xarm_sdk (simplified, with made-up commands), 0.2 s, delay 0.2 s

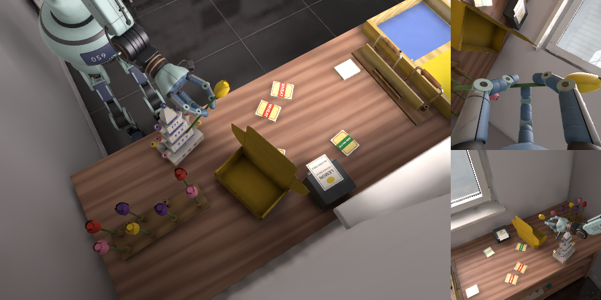R 627 172 322, 88 31 -36, 37 4 93, 17, tips 0 -23 146, 20 10 147, -4 2 143. Base. Camera 984 46 1007, -32 16 -93, 52 86 -3
arm.set_servo_cartesian([626.6, 171.8, 322.2, 111.3, -4.9, 107.9])
arm.set_gripper_position(103)
arm.move_thumb(0.0, -22.7, 146.4)
arm.move_index(20.4, 9.9, 146.7)
arm.move_middle(-3.7, 2.3, 142.6)
base.move(0.0, 0.0, 0.0)

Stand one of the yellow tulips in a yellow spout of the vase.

arm.set_servo_cartesian([589.9, 238.2, 261.7, 114.4, -1.0, 108.3])
arm.set_gripper_position(85)
arm.move_thumb(0.0, -22.5, 146.3)
arm.move_index(18.9, 10.9, 146.5)
arm.move_middle(0.6, 0.0, 140.0)
